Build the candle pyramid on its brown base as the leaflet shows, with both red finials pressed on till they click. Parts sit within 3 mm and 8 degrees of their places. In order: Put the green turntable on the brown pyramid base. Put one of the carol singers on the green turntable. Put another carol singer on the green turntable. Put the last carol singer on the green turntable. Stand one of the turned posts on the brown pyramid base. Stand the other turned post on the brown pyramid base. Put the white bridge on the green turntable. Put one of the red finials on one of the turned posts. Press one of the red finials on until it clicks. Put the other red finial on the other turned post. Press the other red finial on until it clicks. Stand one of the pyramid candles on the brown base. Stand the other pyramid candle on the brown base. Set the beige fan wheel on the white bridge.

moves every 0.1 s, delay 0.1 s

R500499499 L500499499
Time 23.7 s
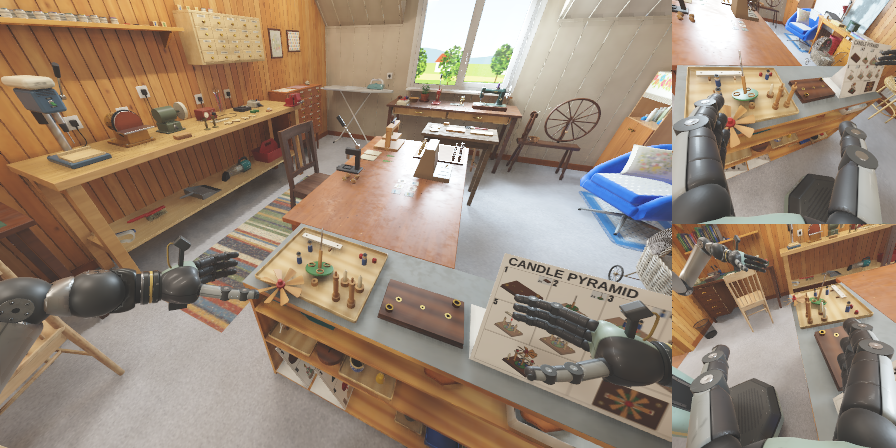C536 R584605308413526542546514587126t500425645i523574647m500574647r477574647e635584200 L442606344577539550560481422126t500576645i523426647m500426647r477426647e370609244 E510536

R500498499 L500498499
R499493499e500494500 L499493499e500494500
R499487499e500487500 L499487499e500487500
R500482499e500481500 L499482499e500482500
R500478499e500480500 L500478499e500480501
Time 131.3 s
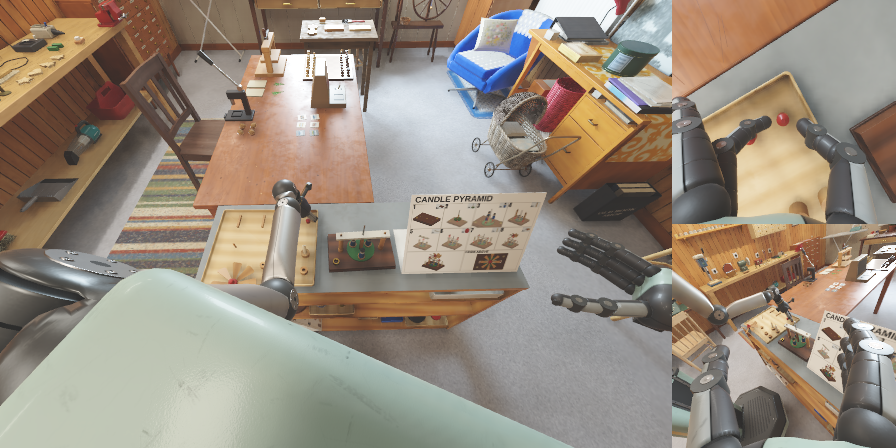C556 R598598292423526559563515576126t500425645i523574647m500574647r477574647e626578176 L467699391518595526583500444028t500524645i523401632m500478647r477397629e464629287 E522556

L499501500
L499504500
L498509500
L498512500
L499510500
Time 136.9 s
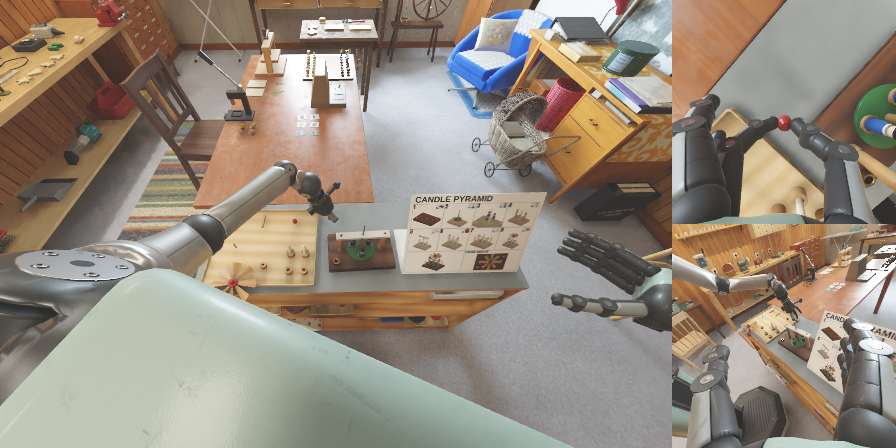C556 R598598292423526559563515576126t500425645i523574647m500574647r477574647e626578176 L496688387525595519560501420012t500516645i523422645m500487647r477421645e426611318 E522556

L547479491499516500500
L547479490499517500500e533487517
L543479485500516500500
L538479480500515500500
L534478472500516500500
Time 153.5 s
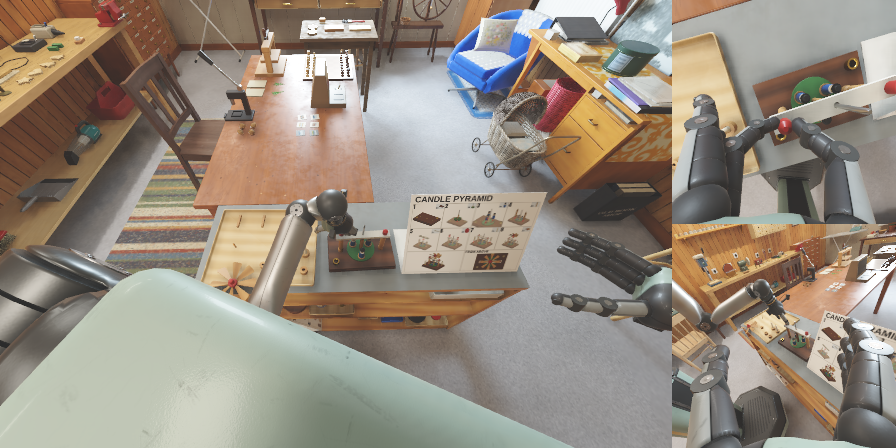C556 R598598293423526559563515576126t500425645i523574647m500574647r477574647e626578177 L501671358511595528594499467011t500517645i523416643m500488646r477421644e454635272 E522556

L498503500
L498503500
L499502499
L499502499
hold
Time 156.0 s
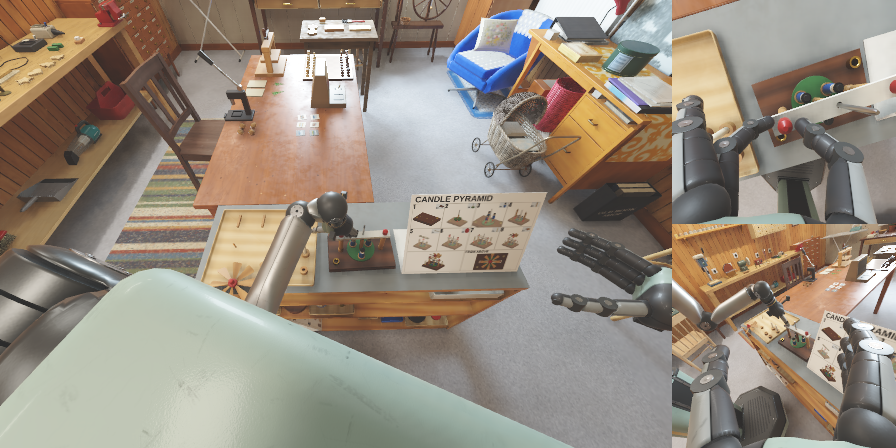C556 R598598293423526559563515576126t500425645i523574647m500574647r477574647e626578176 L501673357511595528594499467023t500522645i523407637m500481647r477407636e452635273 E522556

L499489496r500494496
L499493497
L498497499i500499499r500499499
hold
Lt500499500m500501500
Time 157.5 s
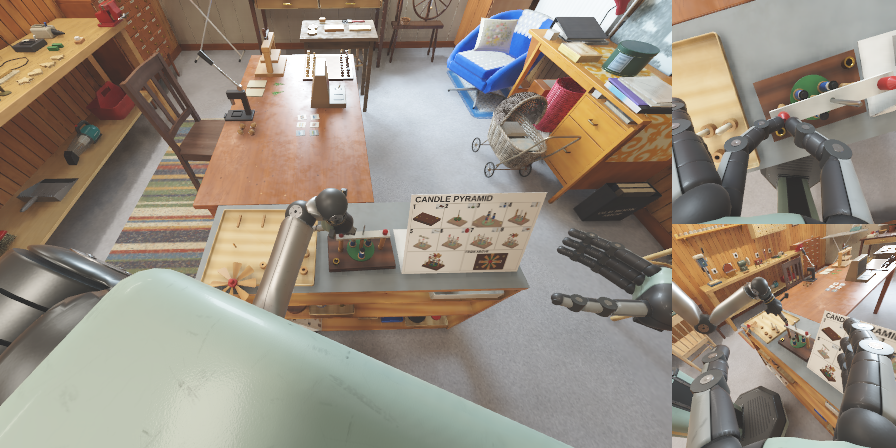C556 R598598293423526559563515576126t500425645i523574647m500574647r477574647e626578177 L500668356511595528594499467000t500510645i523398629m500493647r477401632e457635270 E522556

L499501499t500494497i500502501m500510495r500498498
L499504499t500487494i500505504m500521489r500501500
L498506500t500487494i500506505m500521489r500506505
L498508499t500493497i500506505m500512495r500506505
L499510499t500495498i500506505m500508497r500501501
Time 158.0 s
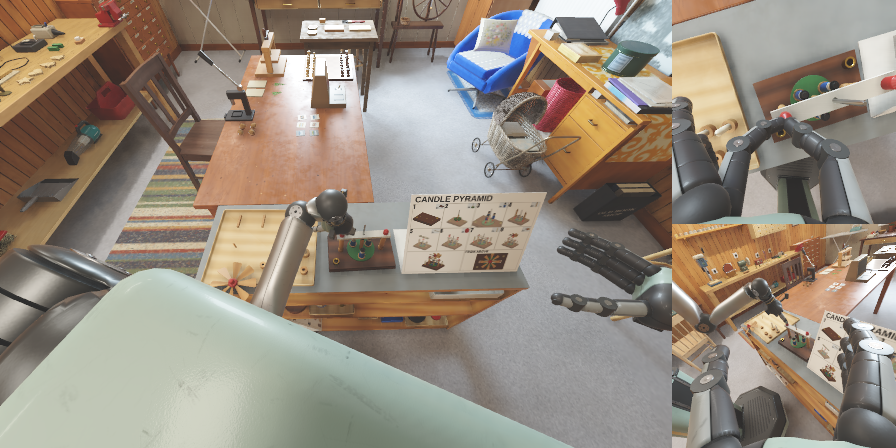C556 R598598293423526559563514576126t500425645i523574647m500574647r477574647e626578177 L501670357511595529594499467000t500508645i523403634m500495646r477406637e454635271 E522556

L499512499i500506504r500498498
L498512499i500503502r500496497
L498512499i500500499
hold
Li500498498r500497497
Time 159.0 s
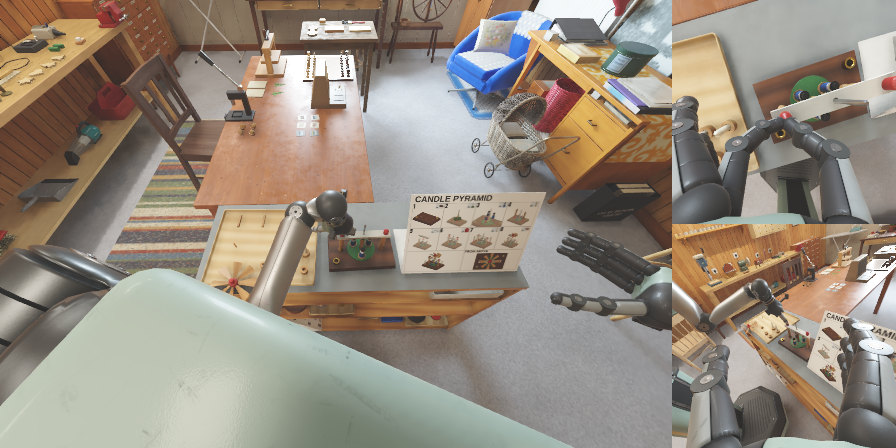C556 R598598293423526559563514576126t500425645i523574647m500574647r477574647e626578178 L501670357511595529594499467000t500508644i523405635m500494646r477404635e454635272 E522556

L499495500t500512500i500493495m500488500r500496496
Lt500514501m500485501r500496496e498500498
L498497499i500496496m500487501e489501497
Lr500498498e486501497
L498499498i500499499m500497500e486501498
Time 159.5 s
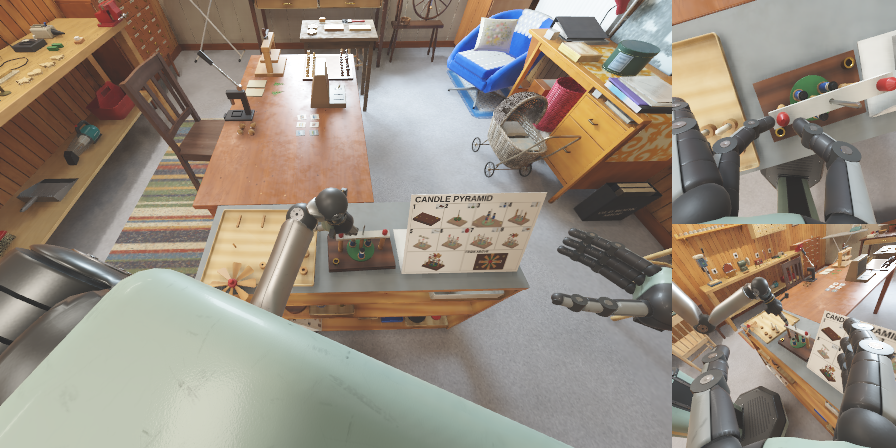C556 R598598293423526559563515576126t500425645i523574647m500574647r477574647e626578176 L500668356511595528594499467022t500520645i523399631m500481647r477403634e454636269 E522556

Lt500502500i500496496e487501500
Li500496496r500496497e488501501
Le489501501
L498498499i500498498
L494488499t500502500m500498500r500496496e499500500
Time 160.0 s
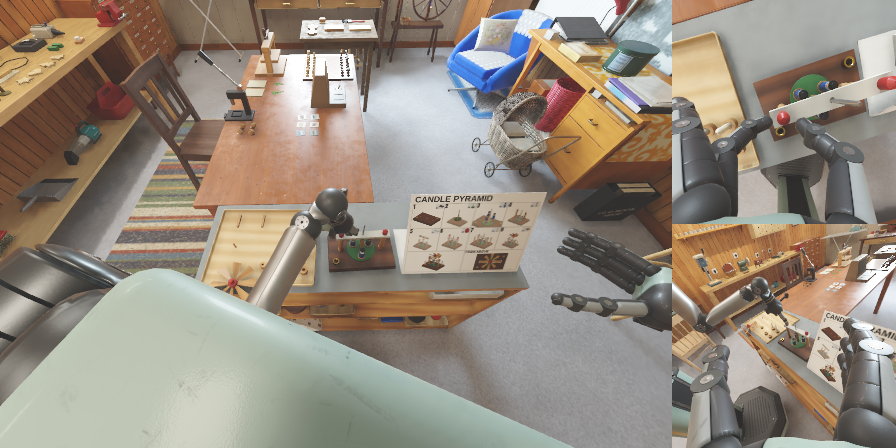C556 R598598293423526559563515576126t500425645i523574647m500574647r477574647e626578176 L500668356511595528594499467026t500523645i523400632m500479647r477402633e448636268 E522556

L488479500r500496496
L473491499499500501500m500499500
L457509499
L449519499499500501500
L447521499499500501500
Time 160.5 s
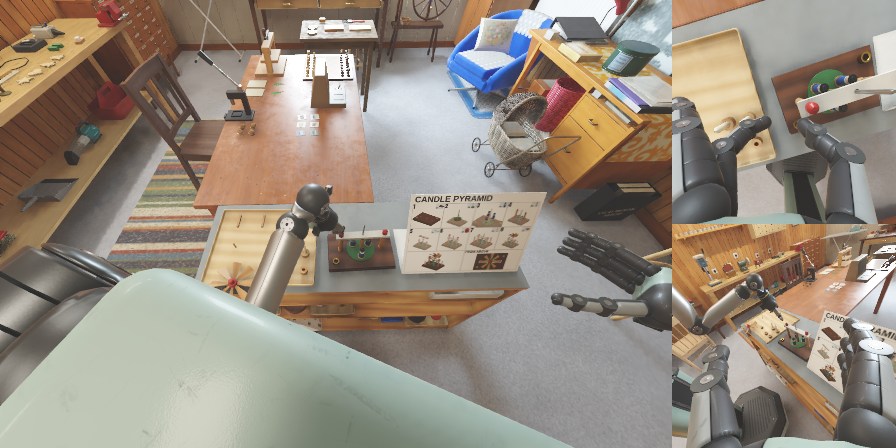C556 R598598293423526559563515576126t500425645i523574647m500574647r477574647e626578177 L486667356510596527594499467029t500524645i523401632m500478647r477401633e448637263 E522556

L448521499499500501500
L449520499499500501500
L449522499499500501500
L454523500499500501500
L470522500
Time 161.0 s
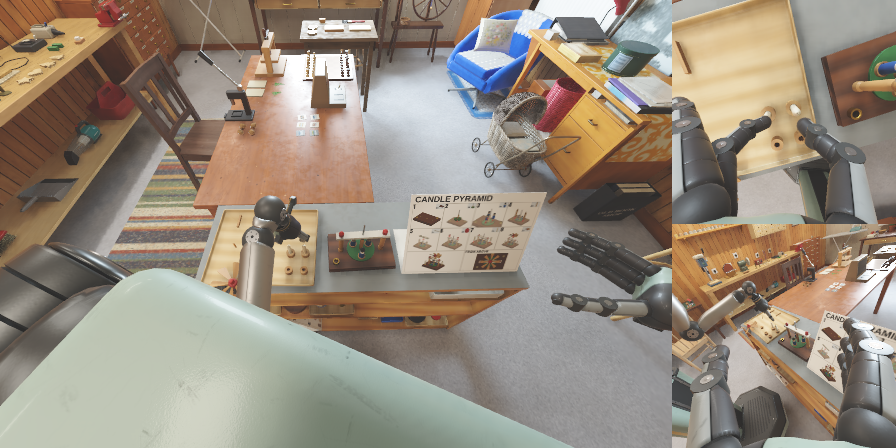C556 R598598293423526559563515576126t500425645i523574647m500574647r477574647e626578177 L459679355510597524594499466029t500524645i523401632m500478647r477401633e454636254 E522556

L485522499
L495515499500500501500
L499506500
L499501500
hold
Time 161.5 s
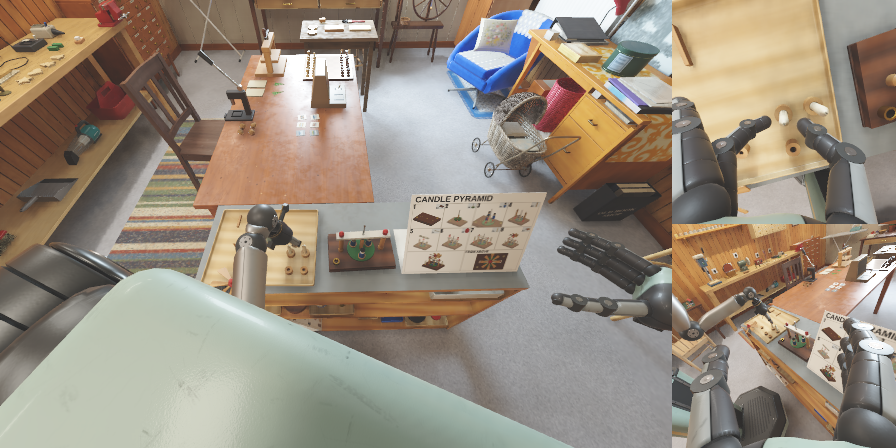C556 R598598293423526559563515576126t500425645i523574647m500574647r477574647e626578177 L454687355509597524594500466029t500524645i523401632m500478647r477401633e453636253 E522556

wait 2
L499502498500499500500
L499506497
L498512497
L498515498
L499515499
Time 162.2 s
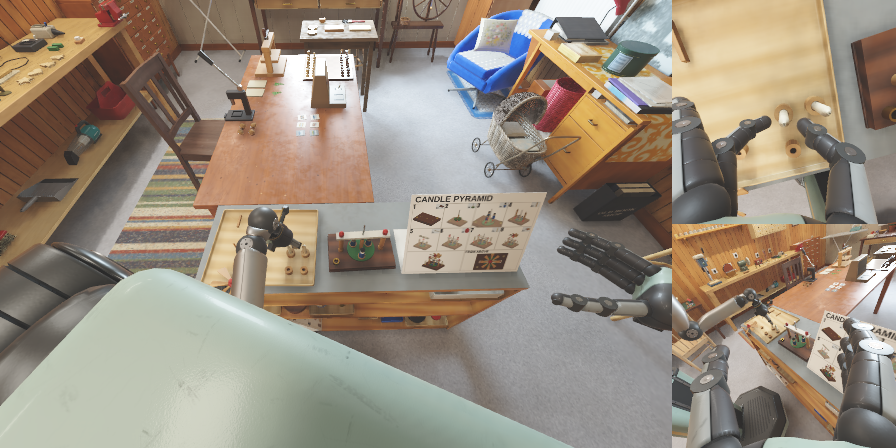C556 R598598293423526559563515576126t500425645i523574647m500574647r477574647e626578177 L453690354508597523594500467029t500524645i523401632m500478647r477401633e450636252 E522556

L499511500
hold
L499501499
Lt500497500m500502500
Lt500494500m500506500
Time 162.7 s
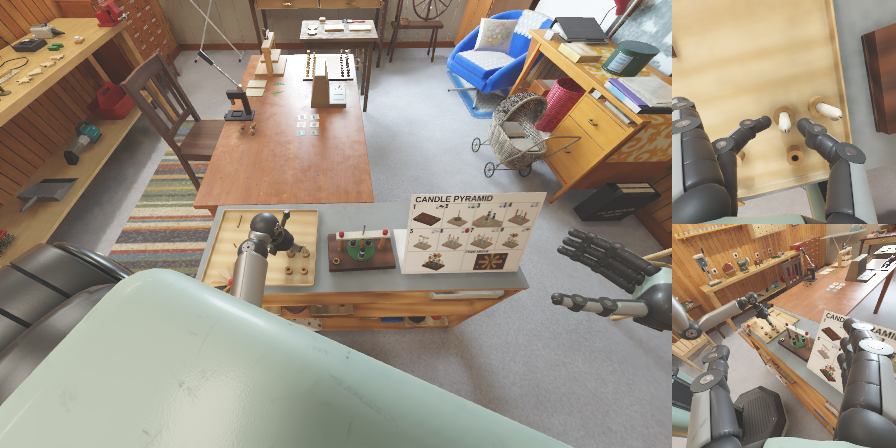C556 R598598293423526559563515576126t500425645i523574647m500574647r477574647e626578177 L453694354508597524594500467029t500524645i523401632m500478647r477401633e448636252 E522556

hold
Lt500494500m500506500
Lt500494500m500506500
Lt500494500m500506500
Lt500494500m500506500
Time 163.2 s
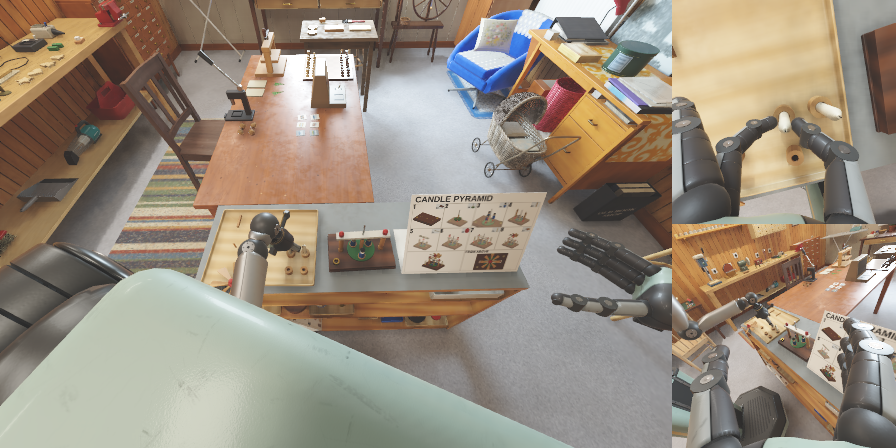C556 R598598293423526559563515576126t500425645i523574647m500574647r477574647e626578177 L453694354508597524594500467013t500517645i523401632m500486647r477401633e448636252 E522556

Lt500499499m500502499
Lt500495498m500508496r500497497
Lt500491496i500501500m500515493r500500499
Lt500488495i500504503m500519492r500503503
Li500506505m500518492r500505504
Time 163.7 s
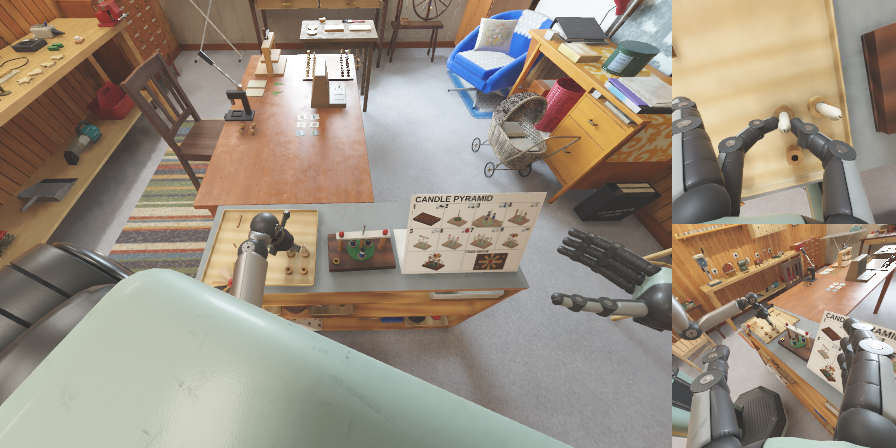C556 R598598293423526559563515576126t500425645i523574647m500574647r477574647e626578177 L453694354508597524594500467008t500514645i523403634m500488646r477403634e448636252 E522556

Lt500488495i500505503r500505503
Li500503502r500505503
Lr500504503
Li500505503r500507504
L499497500
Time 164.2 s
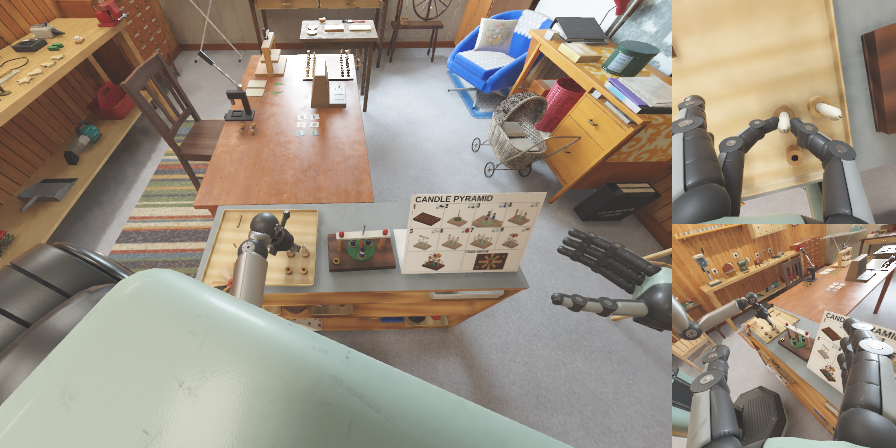C556 R598598293423526559563515576126t500425645i523574647m500574647r477574647e626578177 L453694354508597524594500467008t500514645i523410639m500488646r477410639e448636252 E522556

L499493500r500503502
L499488499i500504502r500503502
L501485501
L510484514500502500500i500504502r500501500
L521484528500505500500
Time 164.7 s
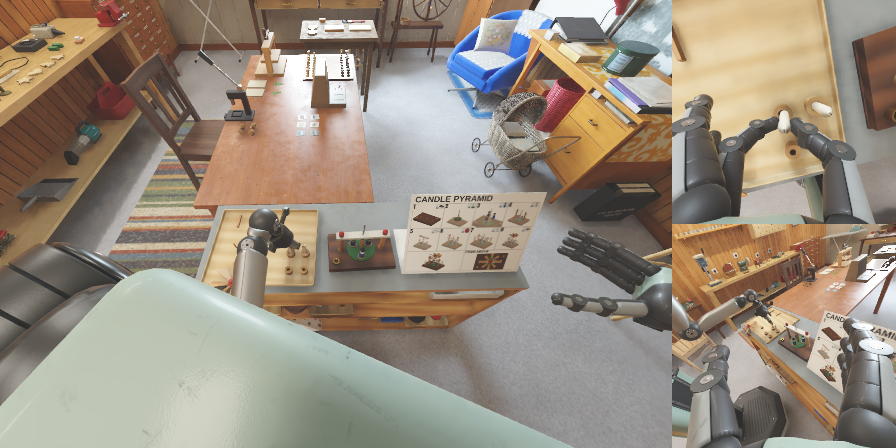C556 R598598293423526559563515576126t500425645i523574647m500574647r477574647e626578177 L455688357508597524594500466008t500514645i523417643m500488646r477417643e451636255 E522556

L528484536499506500500i500503502r500500499
L531485538499506500500i500503501r500503501
L534485534500507501500r500504502
L537486527500507501500i500501500r500505502
L540487519500507500500i500502500
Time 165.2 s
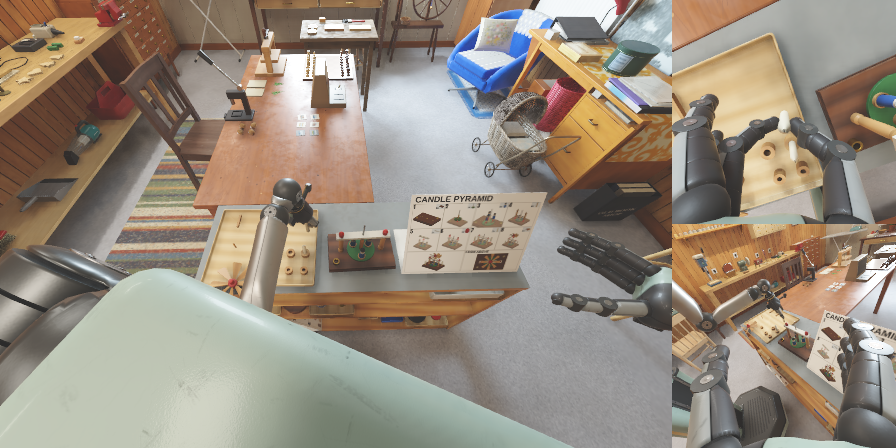C556 R598598292423526559563515576126t500425645i523574647m500574647r477574647e626578176 L471681374510597521590501456008t500514645i523421645m500488646r477419644e451635272 E522556

L543488514501508500500
L546491505500508500500
L549493499500508500500
L552493494500509500500
L552494492500509500500
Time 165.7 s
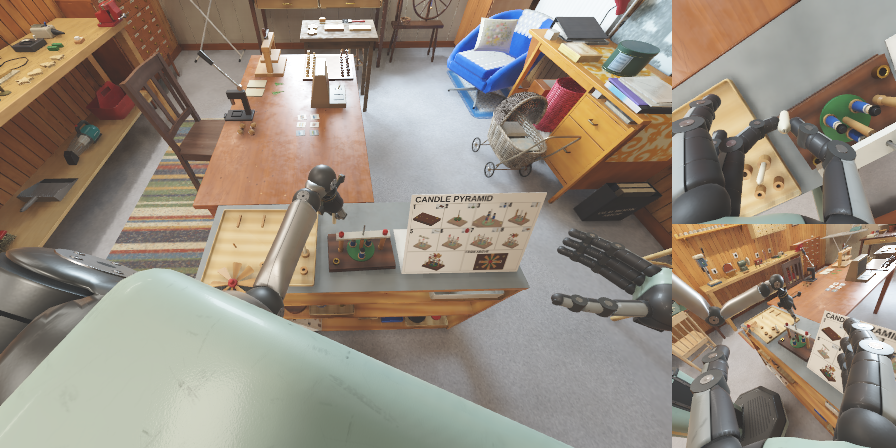C556 R598598292423526559563515576126t500425645i523574647m500574647r477574647e626578176 L497677378512597520582501443008t500514645i523423645m500488646r477423645e456632284 E522556

L552494492500508499500
L552493492500508499500
L552493491500509500500
L552494491500509500500e520487518
L547498493500508500500
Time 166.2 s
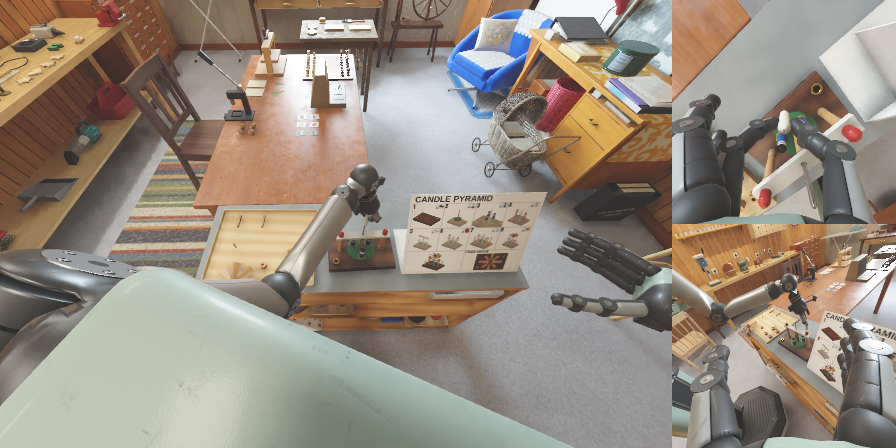C556 R598598292423526559563515576126t500425645i523574647m500574647r477574647e626578176 L527673374515597517571502430008t500514645i523423645m500488646r477423645e465628290 E522556

L540503494500506500500
L525515495500504499500
L511525497500502499500
L502523499
L499515500
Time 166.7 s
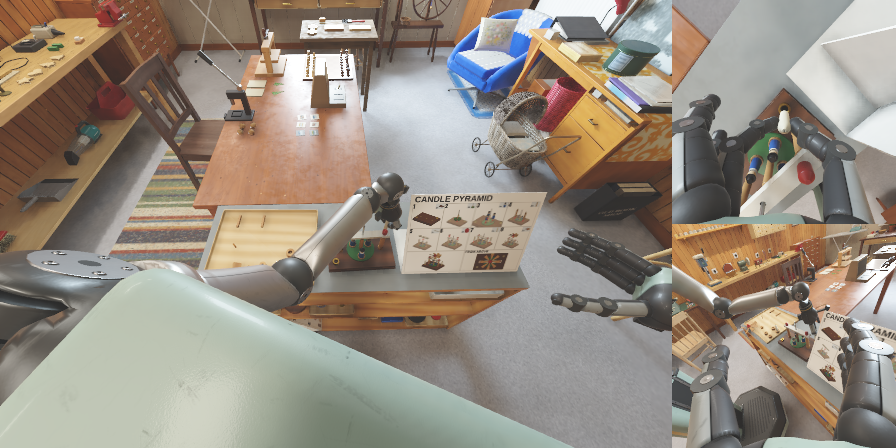C556 R597598292423526559563515576126t500425645i523574647m500574647r477574647e625578176 L542681371516598516565502424008t500514645i523423645m500488646r477423645e472623297 E522556

L499507499
L499503499
hold
hold
hold
L498500499
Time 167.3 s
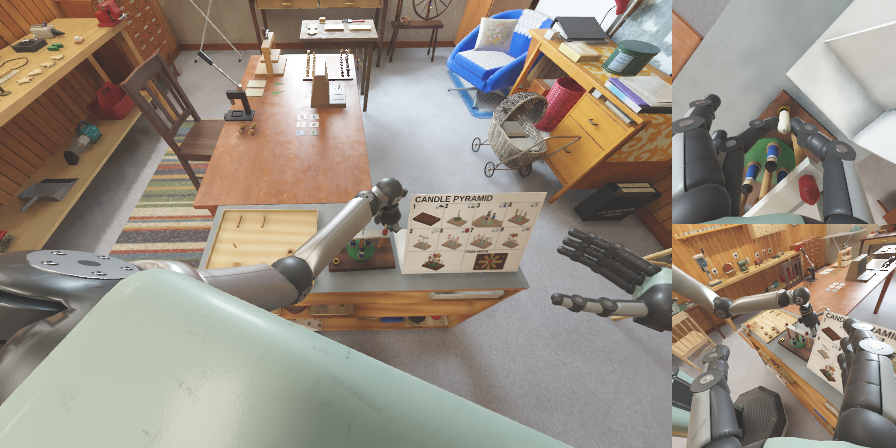C556 R598598292423526559563515576126t500425645i523574647m500574647r477574647e626578176 L542684372516597516566502425008t500514645i523423645m500488646r477423645e471623297 E522556

L498502499501500499500
L499503499502500499500
L499503499502500499500
L499503499
L498504499
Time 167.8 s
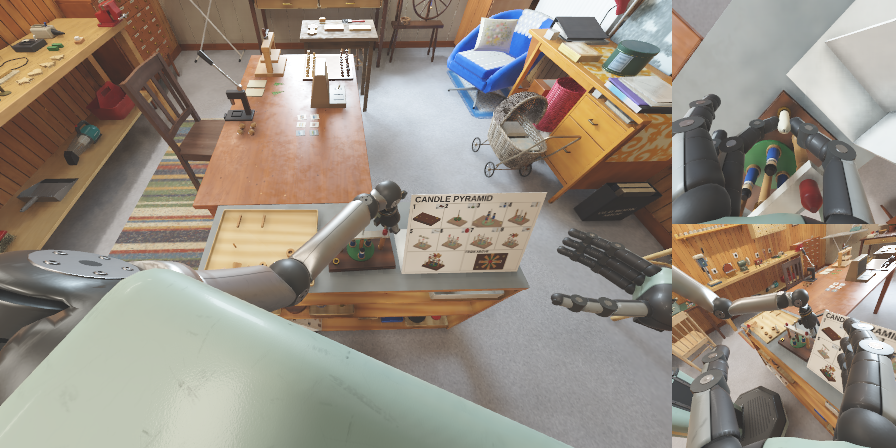C556 R598598292423526559563515576126t500425645i523574647m500574647r477574647e626578176 L542686371517597518566503425008t500514645i523423645m500488646r477423645e470624296 E522556

L499504499
L499504499
L499503500
L499504500
L499504499
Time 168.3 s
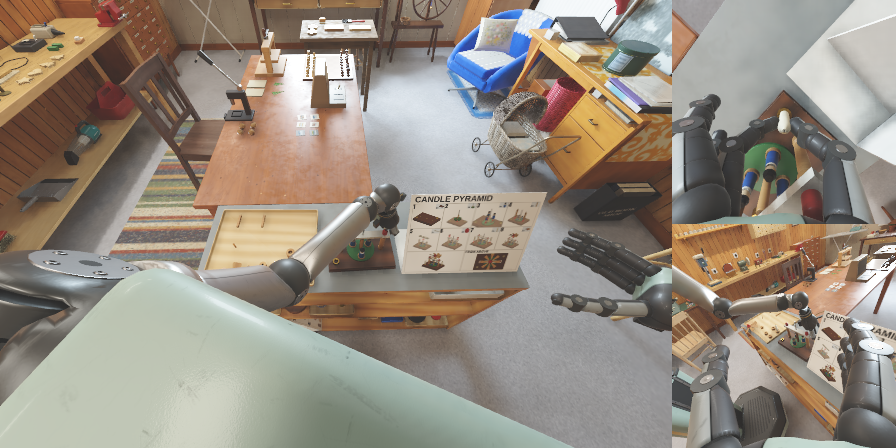C556 R598598292423526559563515576126t500425645i523574647m500574647r477574647e626578176 L542689371517597518566503425008t500514645i523423645m500488646r477423645e470624297 E522556

L499504499
L499503500
hold
hold
Lt500491496m500514494
Lt500496499m500505498
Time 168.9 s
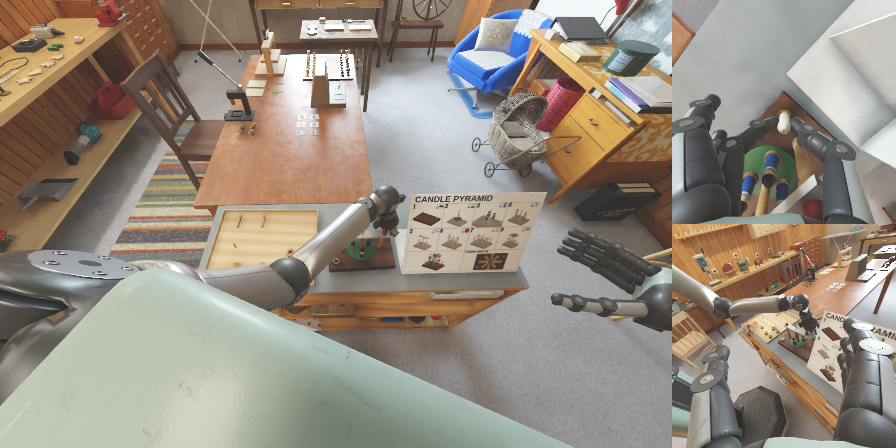C556 R598598292423526559563515576126t500425645i523574647m500574647r477574647e626578176 L542690372517597518566503425008t500514645i523423645m500488646r477423645e470623297 E522556

Lt500501500m500499500
hold
Lt500501500
Lt500501500m500500499
Lt500503500i500497499m500497500r500497499
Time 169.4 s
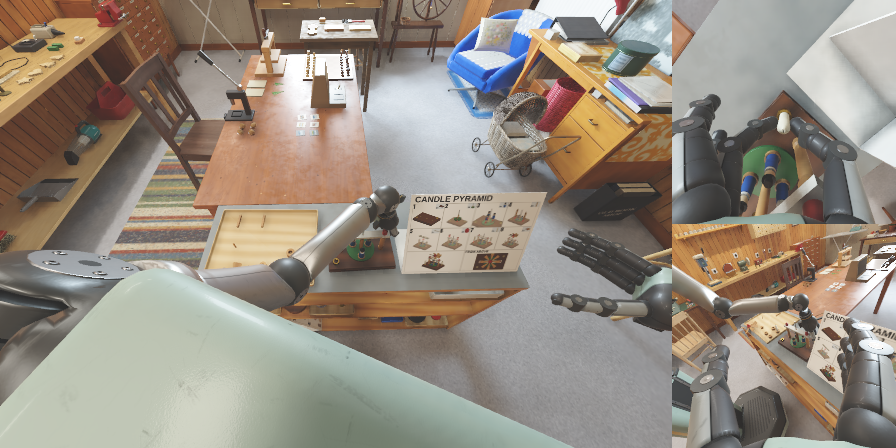C556 R598598292423526559563515576126t500425645i523574647m500574647r477574647e626578176 L542691371517597518566503425011t500515645i523423645m500486647r477423645e470623297 E522556

Lt500506500i500490496m500494500r500491495
Li500484491r500486492
Lt500503500i500484490m500497500r500486492
Li500487491r500484490
Li500489492r500488492
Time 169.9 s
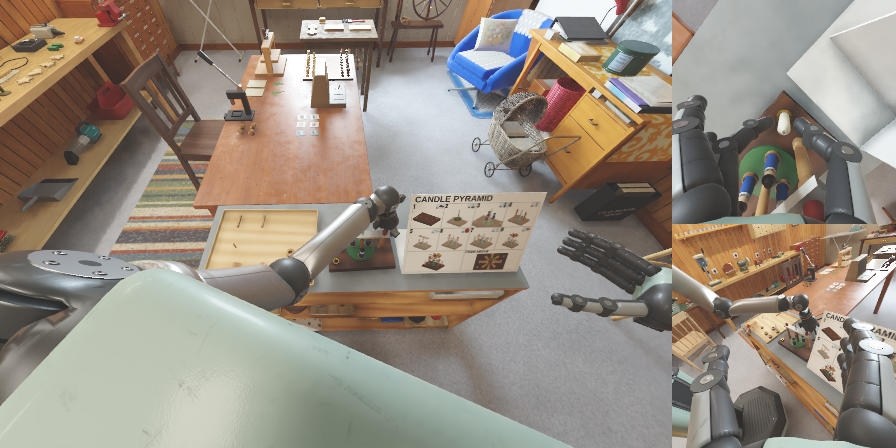C556 R598598292423526559563515576126t500425645i523574647m500574647r477574647e626578176 L542691371517597518566503425022t500521645i523409638m500481647r477410638e470623297 E522556

Lr500492494
hold
Li500498498
L499498499r500499499
L499493499
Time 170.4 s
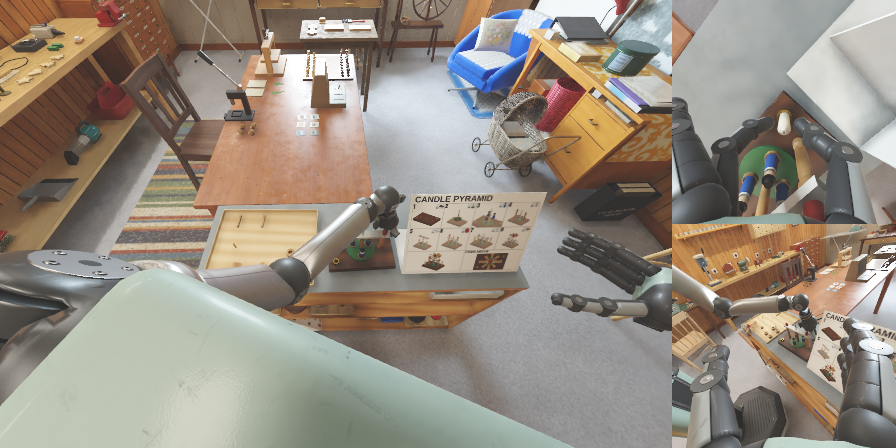C556 R598598292423526559563515576126t500425645i523574647m500574647r477574647e626578176 L542690371517597518566503425022t500521645i523398630m500481647r477398630e470623297 E522556

L498486499
L498474499
L497465499
L491463500501499499500
L483466502501498499500t500501500m500499500
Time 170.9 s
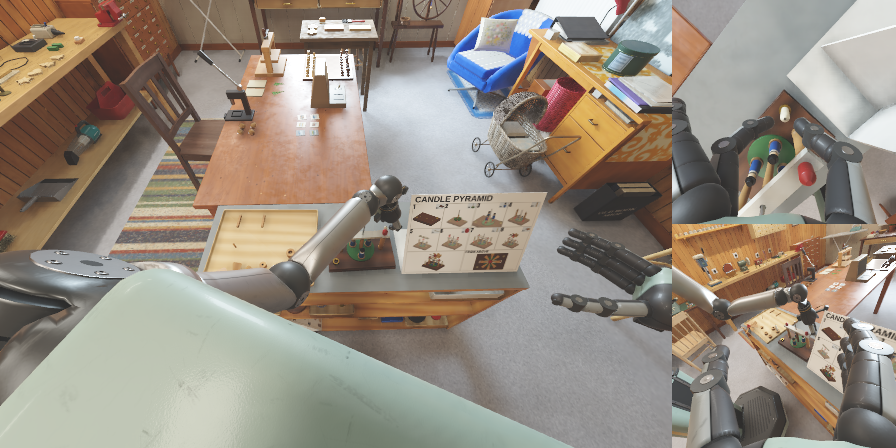C556 R598598292423526559563515576126t500425645i523574647m500574647r477574647e626578176 L541678371518597519566503425022t500521645i523398629m500481647r477397629e470624295 E522556

L470472505500496499500t500503500m500497500
L459479506500495499500
L452485507501494499500t500503500
L448488508502493499500
L448491505501493499500m500499500
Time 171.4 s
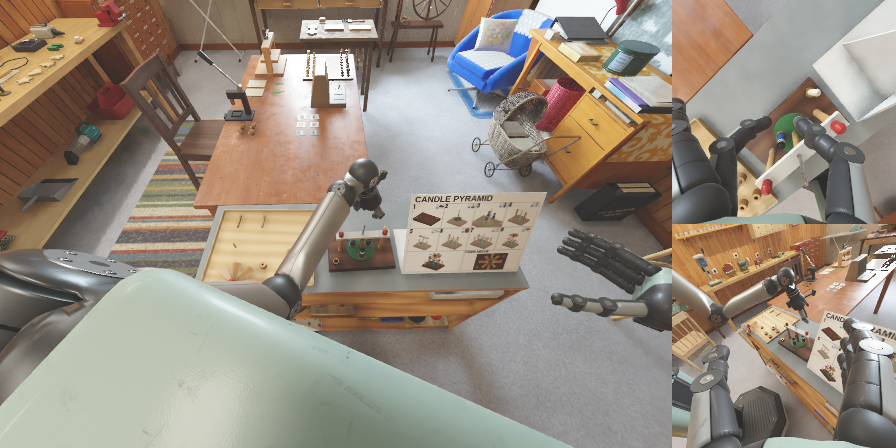C556 R598598292423526559563515576126t500425645i523574647m500574647r477574647e626578176 L522666375518596522572502431027t500524645i523398629m500478647r477397629e466628289 E522556

L450495501501493498500
L452501495502493498500
L454506490501494499500
L456511485501494499500
L458516480501493499500
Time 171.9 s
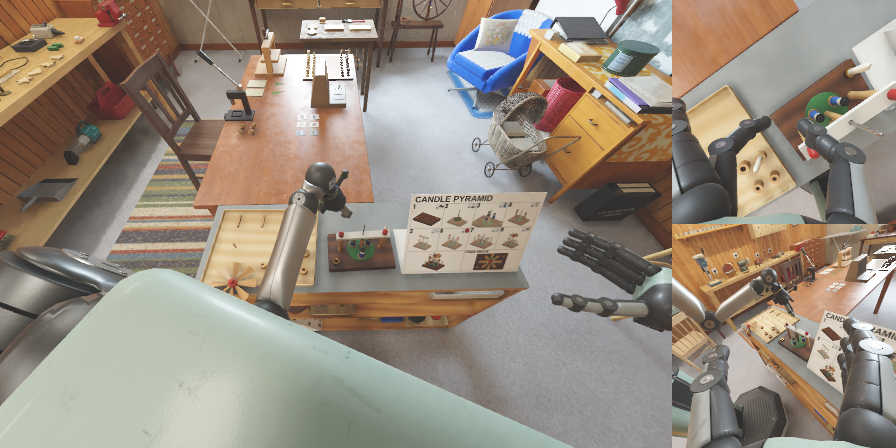C556 R598598292423526559563515576126t500425645i523574647m500574647r477574647e626578176 L493667372518595527581501441029t500524645i523398629m500477647r477397629e459634274 E522556

L458521476501493499500
L460523473502494498500
L461525472502494498500
L461525472501494499500e494499465
L469524479501495499500
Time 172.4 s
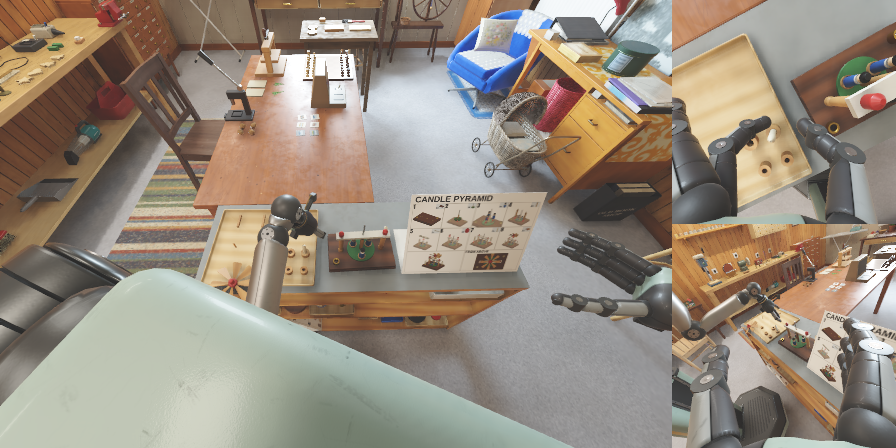C556 R598598293423526559563515576126t500425645i523574647m500574647r477574647e626578177 L474678359518593531587500451029t500524645i523398629m500477647r477397629e456636256 E522556

L480522487501497499500
L490516493500498500500
L497507497
L499502500
hold
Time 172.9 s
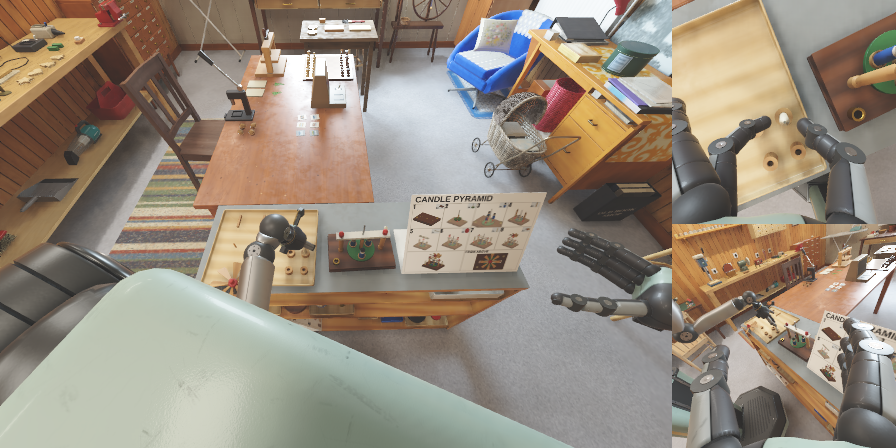C556 R598598293423526559563515576126t500425645i523574647m500574647r477574647e626578177 L467687354517593533589500455029t500524645i523398629m500477647r477397629e452636247 E522556

hold
L499502499
L499507499
L499513499
L499516500500500499500
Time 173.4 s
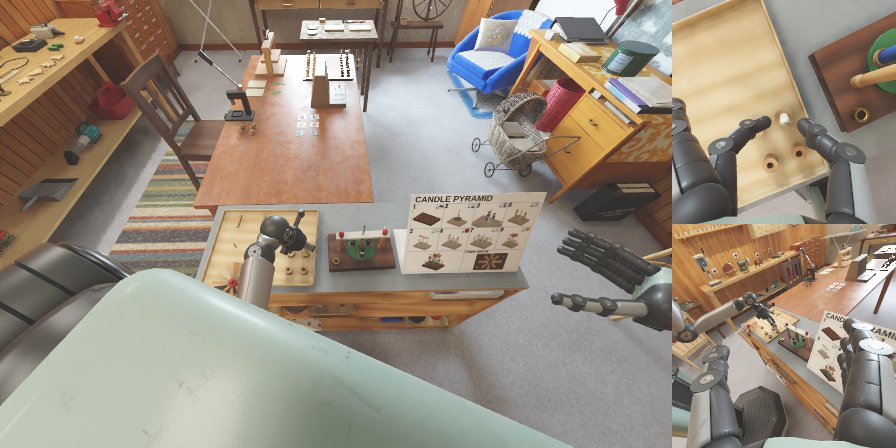C556 R598598293423526559563515576126t500425645i523574647m500574647r477574647e626578177 L466689354516593533589500455029t500524645i523398629m500477647r477397629e451636247 E522556

L499514499
L500509499
L500504499
L499501500
hold
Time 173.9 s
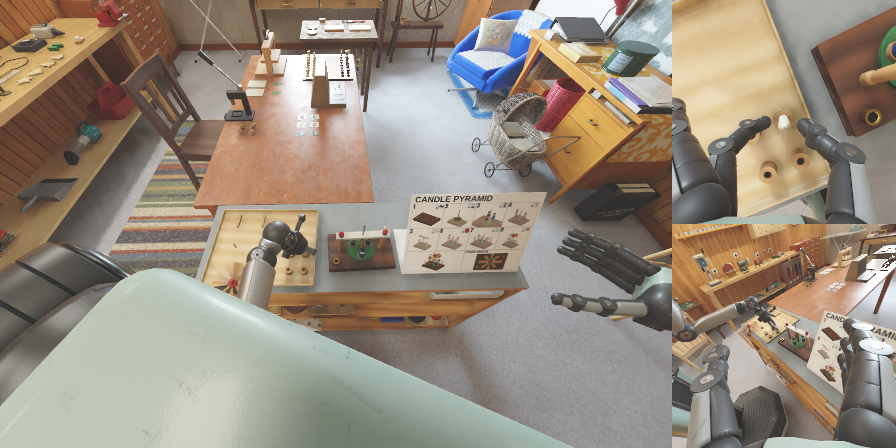C556 R598598293423526559563515576126t500425645i523574647m500574647r477574647e626578177 L467694354517593533589500455029t500524645i523398629m500477647r477397629e448636247 E522556

Lt500498500m500502500
Lt500495500m500505500
Lm500505500
Lt500495500m500505500
Lt500495500m500505500
Lt500495500m500505500
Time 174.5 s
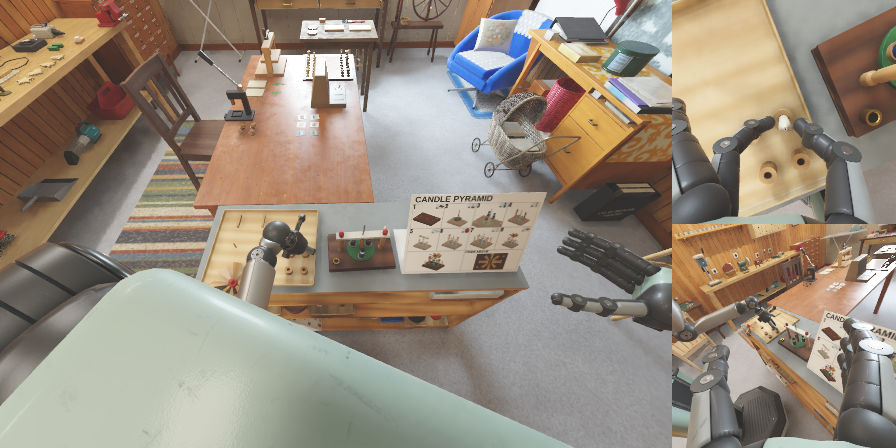C556 R598598293423526559563515576126t500425645i523574647m500574647r477574647e626578177 L467694354517593533589500455019t500519645i523398629m500483647r477397629e448636247 E522556

Lt500495500m500505500
Lt500495500m500505500
Lt500499500m500501500
Lt500496498i500501501m500508497r500502501
Lt500492496i500505504m500514493r500505504
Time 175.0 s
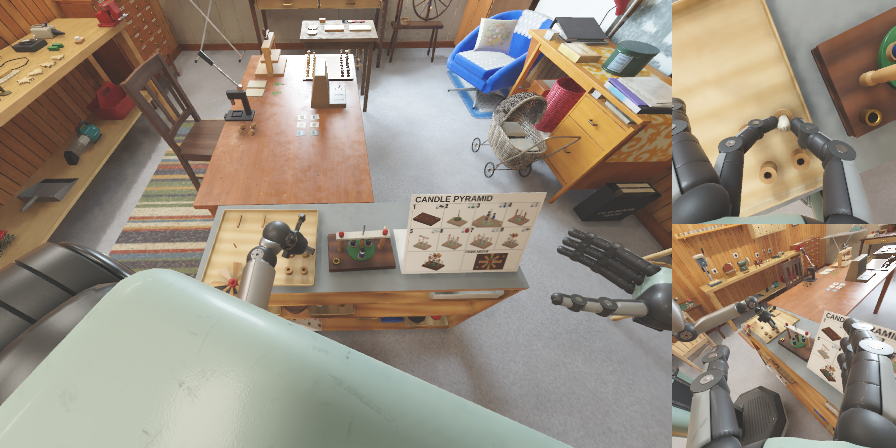C556 R598598293423526559563515576126t500425645i523574647m500574647r477574647e626578177 L467694354517593533589500455011t500515645i523398629m500486647r477398629e448636247 E522556

Lt500488495i500506505m500519491r500506505
Li500506505m500517492r500506505
Li500506505m500517492r500506505
Li500506505r500507505
Li500507505r500507504
